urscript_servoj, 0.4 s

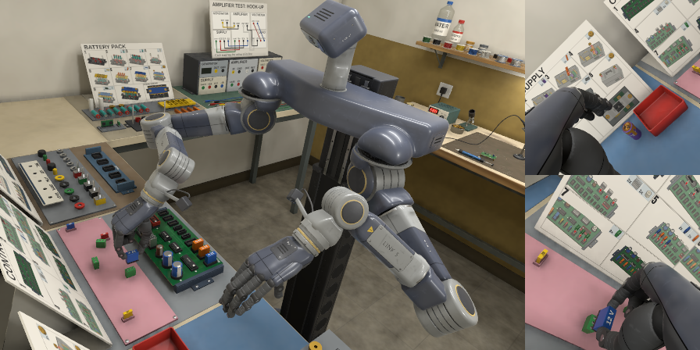R joints 36 72 -87 103 38 -83 69, 521 -107 82, 1 0 -100, 100 -6 1, 12, tips 15 27 124, 15 65 125, 7 44 69, -10 40 61, -21 39 55. L joints 73 62 -64 128 56 -84 27, 440 236 191, 19 -4 -98, -96 20 -20, 96, tips 15 12 123, 21 -106 124, 4 -106 125, -13 -107 122, -28 -104 102. Torso joints 561. Base. Camera 832 599 741, -62 -62 -48, -75 64 14
servoj([0.6304, 1.2528, -1.5150, 1.8061, 0.6618, -1.4571, 1.2084]) # right
rq_move(223) # right
set_thumb([0.015, 0.027, 0.124]) # right
set_index([0.015, 0.065, 0.125]) # right
set_middle([0.007, 0.044, 0.069]) # right
set_ring([-0.010, 0.040, 0.061]) # right
set_little([-0.021, 0.039, 0.055]) # right
servoj([1.2824, 1.0874, -1.1229, 2.2403, 0.9809, -1.4595, 0.4706]) # left
rq_move(0) # left
set_thumb([0.015, 0.012, 0.123]) # left
set_index([0.021, -0.106, 0.124]) # left
set_middle([0.004, -0.106, 0.125]) # left
set_ring([-0.013, -0.107, 0.122]) # left
set_little([-0.028, -0.104, 0.102]) # left
set_torso([0.561])
set_base([0.000, 0.000, 0.0000])

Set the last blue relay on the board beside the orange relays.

servoj([0.7664, 1.2227, -1.6013, 2.1751, 0.6246, -1.6198, 1.3454]) # right
rq_move(255) # right
set_thumb([0.016, 0.039, 0.121]) # right
set_index([0.016, 0.054, 0.122]) # right
set_middle([0.007, 0.044, 0.065]) # right
set_ring([-0.010, 0.041, 0.057]) # right
set_little([-0.021, 0.040, 0.053]) # right
servoj([1.2815, 1.0873, -1.1239, 2.2391, 0.9795, -1.4590, 0.4705]) # left
set_base([0.000, 0.000, 0.0002])
